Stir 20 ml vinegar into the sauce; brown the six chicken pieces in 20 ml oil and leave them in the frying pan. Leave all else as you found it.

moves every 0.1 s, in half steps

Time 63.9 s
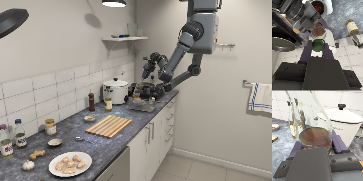C516 R502633725401504512511474596068e634587725 L522603715462588528421485441031e556578623

L502500501
L499504502
L496506502
L496508502
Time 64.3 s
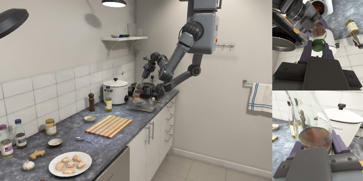C516 R503634725401504512511474596068e635587725 L522603716462588528421485441031e557578624

L496510502
hold
R498490496 L497506501
hold
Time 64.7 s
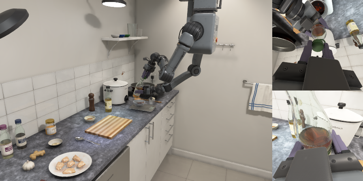C516 R503635726401505512511474596068e634587725 L522604716462588528421485440031e558578624

hold
L501496498
L502490497
L498492496
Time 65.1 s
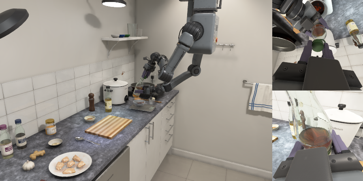C516 R502633725401504512511474596068e634587725 L522603715462588528421485441031e556578624

L496498495
L495502497
L493506501
L495508504
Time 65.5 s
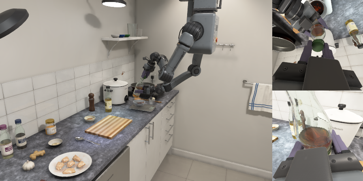C516 R503634725401504512511474596068e635587725 L521603715462588528421485441031e557578623

L496510502
hold
hold
hold
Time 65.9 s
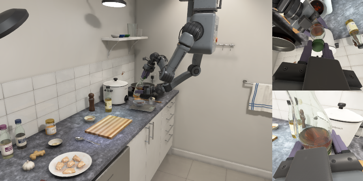C516 R503634726401504512511474596068e634587725 L521604715462588528421485441031e558579624

L503496499
L506490497
L507494499
L508502502
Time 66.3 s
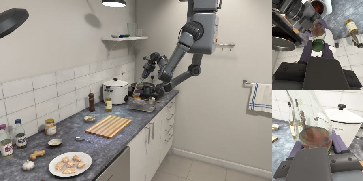C516 R502633725401504512511474596068e635587725 L522602715462588528421485441031e556578623

L505506503
L499508502
L496508502
L495508504
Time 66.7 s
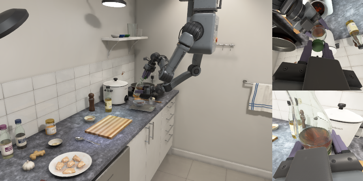C516 R503634725401504512511474596068e634587725 L523604715462588528421485441031e557578624

L496508502
hold
hold
hold
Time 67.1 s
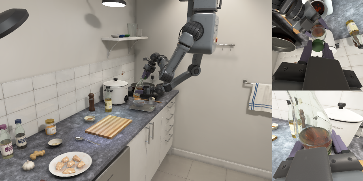C516 R503635726401505512511474596068e634587725 L522604715461588528421485440031e558579624

L501496498
L505490496
hold
L500500500
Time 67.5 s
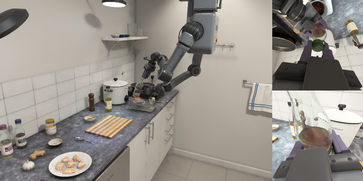C516 R502633725401504512511474596068e634587725 L523603715462588528421485441031e556578623

L497504501
L495504502
L496506502
L495508504
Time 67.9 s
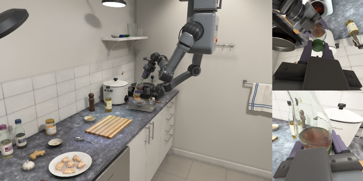C516 R503634725401504512511474596068e634587725 L522604715462588528421485441031e557578624

L496508502
hold
hold
L503498499
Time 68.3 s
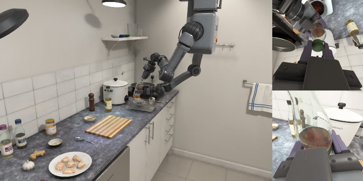C516 R503634726401504512511474596068e634587725 L522604715461588528421484440031e558579624

L504490498
L500490500
L496496502
L494502503
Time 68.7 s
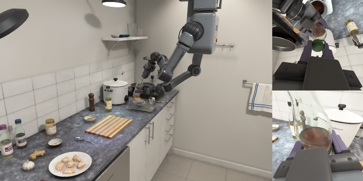C516 R502633725401504512511474596068e635587725 L522602715462588528421485441031e556578624

L494506503
L496506502
L496508502
L496508502
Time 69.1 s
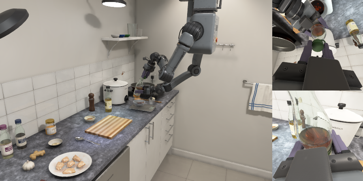C516 R503634726401504512511474596068e634587725 L521603716462588528421485441031e558578624

hold
hold
L501496498
L505490496
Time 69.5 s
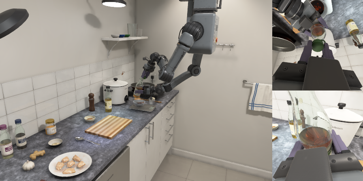C516 R503634725401504512511474596068e634587725 L521603716462588528421484441031e557578624

L504492498
hold
hold
hold
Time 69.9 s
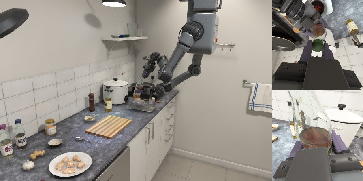C516 R503633725401504512511474596068e635587725 L522602715462588528421485441031e556578624

L503488499
R499498502 L503478499
R489492507500498504500 L489478507
R481488517502498508500 L479486520
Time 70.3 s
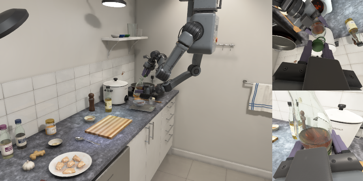C516 R502633725401503512511474596068e634587725 L522599715462588528421485441031e552575624

R478484522501498510500 L474488526
R478484519501496510500 L472490525
R478484519501496510500 L473490524
R477484521502498508500 L478490522
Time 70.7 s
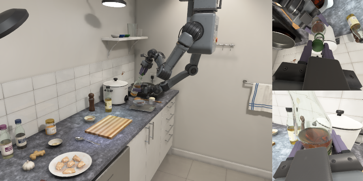C516 R497630730401495509510474596068e628586727 L516597721462588528421485441031e554575631

R478484519501498507500 L488492514
R481486517501498507500
R490492510502500505500
R495496504501500503500 L500500500
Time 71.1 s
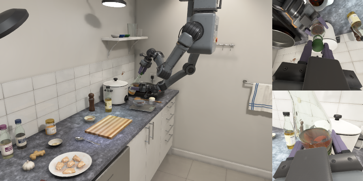C516 R493628734401490508510474596068e623584729 L514596723462588528421485441031e555575633

hold
R500496500
hold
hold
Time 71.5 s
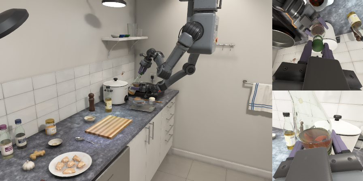C516 R493628734401490508510474596068e623584729 L514596723462588528421485441031e555575633

hold
hold
L494506503
L490512506
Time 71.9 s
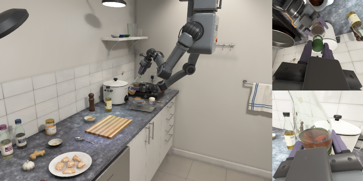C516 R493628734401490508510474596068e623584729 L514596723462588528421485441031e556575634

hold
L497502501
hold
hold
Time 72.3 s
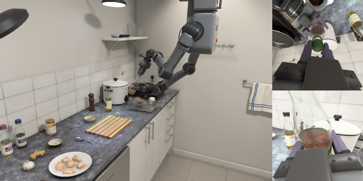C516 R493628734401490508510474596068e623584729 L513597724462588528421485441031e558576635

L499502502
hold
L499504502
L499504502
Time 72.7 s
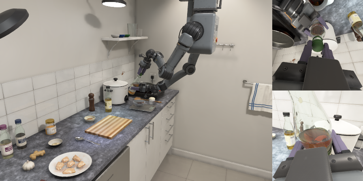C516 R493628734401490508510474596068e623584729 L513598724462588528421485441031e559576635

L498506503
L496506502
L497504501
hold
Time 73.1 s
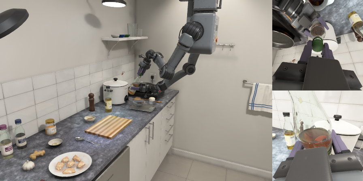C516 R493628734401490508510474596068e623584729 L512599724462588528421485441031e560576636

hold
hold
L496508502
L493514505497506501500
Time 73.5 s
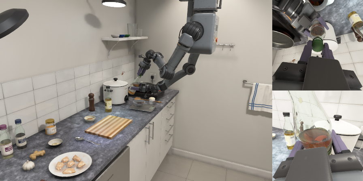C516 R493628734401490508510474596068e623584729 L512600724462588528421485441031e561577636

L495510504483540513500
L495504502466578527500
L496502500459594532500
R499494497 L497504501459596532500
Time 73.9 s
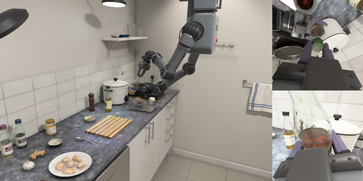C516 R493628734401490508511474596068e623584729 L512601725462588528408467479031e561578633

L497504501459598532500
L496504500459598532500
L496502500458598534500
L496502500458598534500
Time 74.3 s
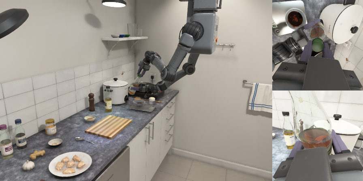C516 R493628734401490508510474596068e623584729 L512601725462588528438453563031e562579630

L496502500458598534500
L497502501458598534500
L496502502458598534500
L495502502458598534500
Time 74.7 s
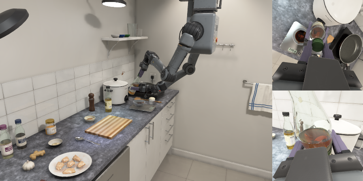C516 R493628734401490508510474596068e623584729 L512601725462588528510473596031e562579628

L495502502459598532500
L497502501459596532500
L496502502458596534500
L496502502456598533500
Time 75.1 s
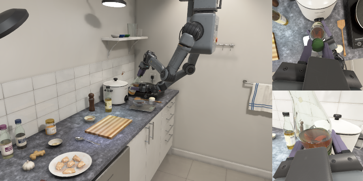C516 R493628734401490508510475596068e623584729 L512601725462588529575511565031e561579628

L496502502456598533500
L496502502458598534500
L497502501458598534500
L496502502456598533500
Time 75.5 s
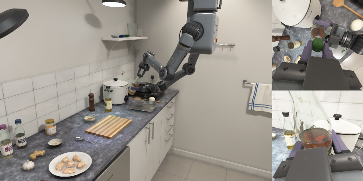C516 R493628734401490508510475596068e623584729 L512601725462588529590542491031e559578630

L496502502456596533500
L496500502459592532500e468480516
L496500500470574524500
L496500500479552518500
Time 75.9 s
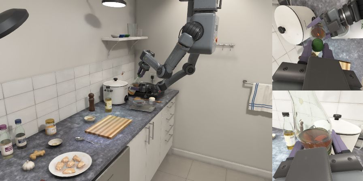C516 R493628734401490508511475596068e623584729 L512601725462588528558546433031e555575634

L497502501482542515500
L496502502483538513500e484492500
R498498499500500500500 L500500500500498500500
hold
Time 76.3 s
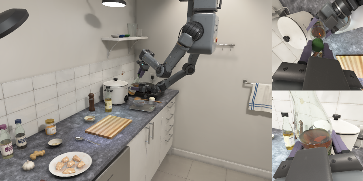C516 R493628734401489509512475596068e623584728 L512602725463588528539542418032e554574635

hold
R496496502
hold
L500498500500500500524
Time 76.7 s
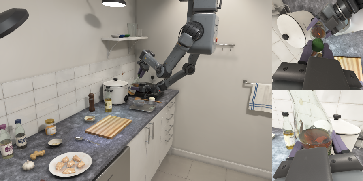C516 R493628734401490509511474596068e623584728 L512602725462588529541544420031e554574634

hold
hold
hold
hold
